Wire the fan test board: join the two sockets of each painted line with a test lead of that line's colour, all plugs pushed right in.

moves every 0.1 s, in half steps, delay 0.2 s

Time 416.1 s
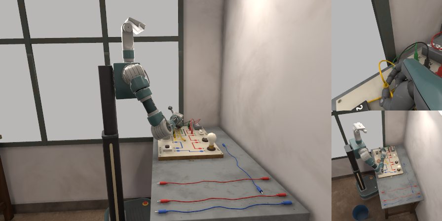C512 R512618627450569553573500569001t518535607i518558608m506545562r490543555l478542550e493583507

R496502501490502490500t502518489i501484489
R496500504483502480500t502520488i499483488
R494502503476502476500
R497502500476502476500
R499502499483502483500
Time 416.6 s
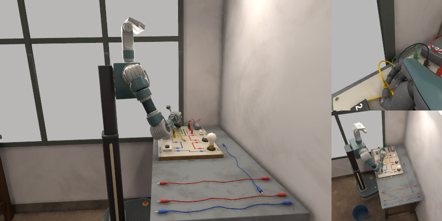C512 R511619627456577547573500568001t517535607i519557608m506545562r490543555l478542550e491584508

R500504497
hold
R500504497
Rt503523485i504480485
R500506497497498500500t504525483i505478483
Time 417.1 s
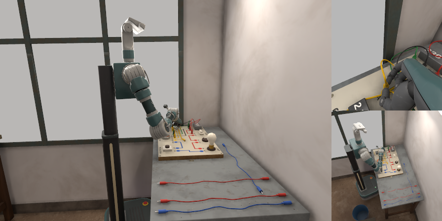C512 R511619627464585539574500568001t518535607i519557608m506545562r490543555l478542550e490585511

R501510496t503526482i505477482
R501512493t503526482
R501514493
R500518494
R497516497
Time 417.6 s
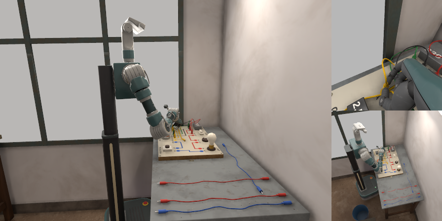C512 R512619626464585539573500568001t519535607i519557608m506545562r490543555l478542550e491585511

hold
hold
hold
R497506500t503523484i505479485m500500501r500500501l500500501
R499502501t501513493i502489492m500499505r500499502l501498502
Rt500500498i500502498m500499506r500498506l501498504
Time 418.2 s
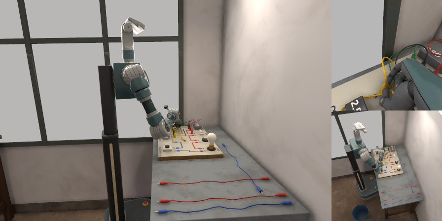C512 R512620626464585539573500568001t518535607i519557608m506545562r490543555l478542550e490585511

R497500500499498499500t499494501i499507500m500498507r500498509l501498505
R496496501490498490500t499493501i499508500m500498505l500499504
R496492504478500479500t499493501m500499504
R494490506473502474500t500498499i500502500r500500502l500500502e510500535
R494488506473502474500m500502503l501500502e513498538
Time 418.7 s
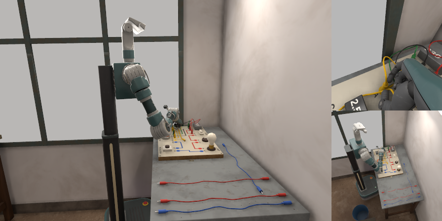C512 R512620626467588534572501569008t517530607i518564608m506542571r490540565l478539556e491585511

R494490506471500475500i500499500e509496542
R494492506473500476500t500501500l501500502e506496542
R496496504483500483500
R497498503493500493500
R497500500
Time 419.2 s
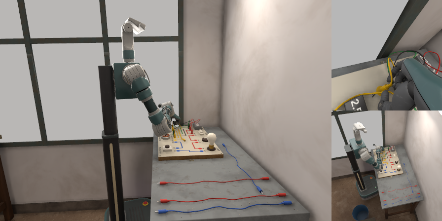C512 R512618626489599511573501568010t517529606i518565608m506544574r490540566l479539559e493584521

hold
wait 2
R497498500t500504500i500495500
R496496499501498499500
Ri501495500
Rt500502500i501495500
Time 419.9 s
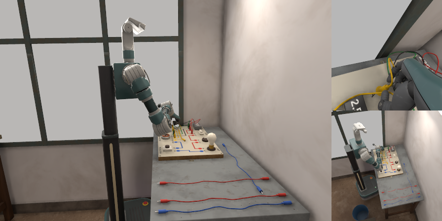C512 R512618626490599509573501568008t517530606i518564608m506544574r490540566l479539560e493584523

Rt500502500i501495500
Rt500502500i500495500
Rt500499500i500499500
Rt501508495i501492494m500500498r500500498l500500499
Rt503517489i504484488m500500497r500500497l500500497
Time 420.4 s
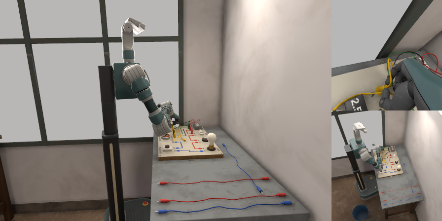C512 R512617626490599510572500569001t517534607i519557609m506544574r490540566l479539560e493584522

Rt503524484i505479483m500500497l501500497
Rm500500497r500500497l501501497
Rt504525483i506477482m500500497r500500497
Rm500500497l500500498
Rm500500497r500500497l500500498
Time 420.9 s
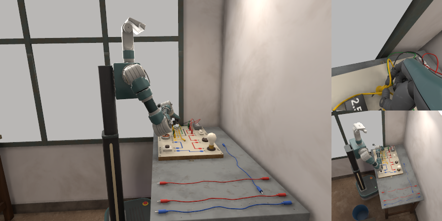C512 R512618626490599510572500569001t517534607i519557608m506544571r490540563l479539556e493584522

hold
R499504501m500500497r500501497l500501498
R497508500
R497512500m500500497r500501498l500501498
R494516500
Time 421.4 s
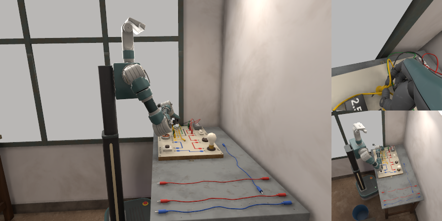C512 R512617626490599510572500569001t517534607i518556609m506544566r490540559l478540553e493584522

R496518499
R496522499m500501499r500501499l500501499
R497524497
R497526497
Ri505477483r500501499
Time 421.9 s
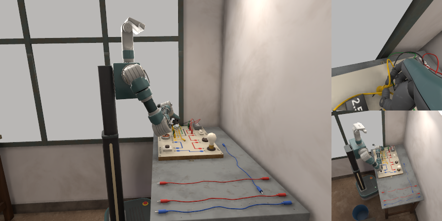C512 R511618626491599511572499569001t518534607i518556608m506544563r490541557l478541551e493585522

hold
hold
hold
hold
R497510500i505477483
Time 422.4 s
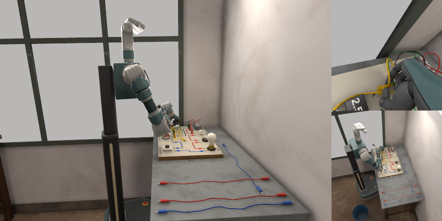C512 R512619626491599511572499569001t518534606i519557608m506545563r490543556l478542551e492585522

R499502501t502518489i503483488m500499502r500499502l500499501
R499500501t501506496i501497496m500499506r500498507l501498505
R500500500t500496500i499507499m500499510r500498506l501499506
R501496496t500494501i499509499m500500509l501498507
R504488493t500493502i498509501r500500502
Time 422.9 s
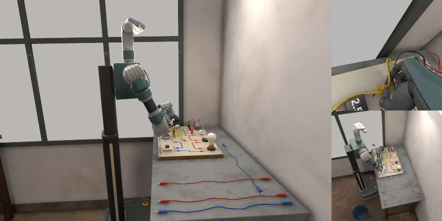C512 R512619626490599510572500569001t518535606i519557608m506544565r490541558l478541552e493585522

R508476486t500497500i499503501m500500502r500500502
R514464477497502497500r500500502
R519454460493502493500t500501499r500500502
R522450443486502489500r500500502
R526452422480504483500e533480466
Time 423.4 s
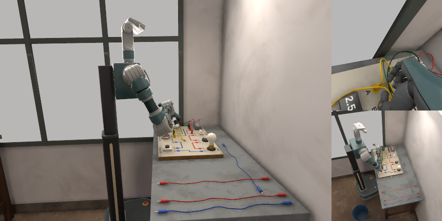C512 R514615623491599509573500569011t518529607i517565608m506544574r490540564l479539559e494584520

R528458405473506479500e533478457
R529470392469508478500e528478449
R528480385467508476500e520478442
R528490382466508475500e517476433
R531494382466508475500e513474432
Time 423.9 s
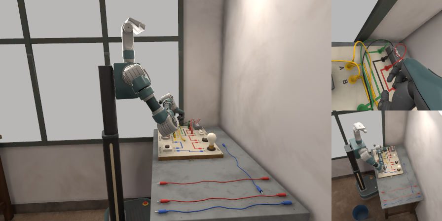C512 R522603601506599491576501565010t518529606i517565608m507544574r490540566l479539559e501579510

R531496382467510476500e509472428
R531500382469510478500e503470425
R529506381469512478500e497468422
R529510384470512476500e493466424
R525512396473510479500
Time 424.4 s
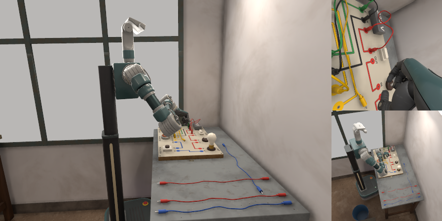C512 R530601572523591465581502559010t518529606i517565608m507544574r490540566l479539559e504572491

R523512413477508483500
R516510438483506489500
R509508459489504492500
R504504482
hold
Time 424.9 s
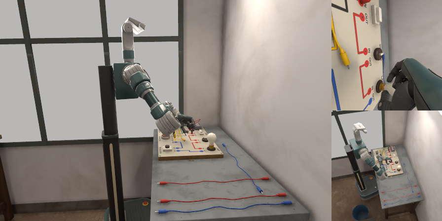C512 R539603542534574442586500551010t518529606i517565608m507544574r490540566l479539559e501565475

hold
hold
hold
R492506514500502500500
R485512527503504500500
R475524548506504503500
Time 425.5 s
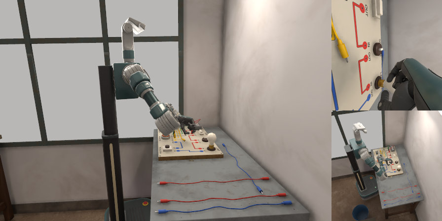C512 R539604539535572440586500551010t518529606i517565608m507544574r490540566l479539559e501564474

R468532564510506504500e497538558
R464538574510508504500
R467536571509508506500
R473528557507506504500
R482516538504504501500
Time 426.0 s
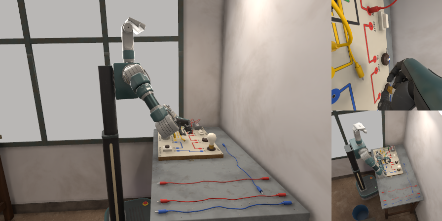C512 R534609550531575442588499547010t518529606i517565608m507544574r490540566l479539559e500573486

R489508517501502501500
hold
R499500501
hold
R499500501
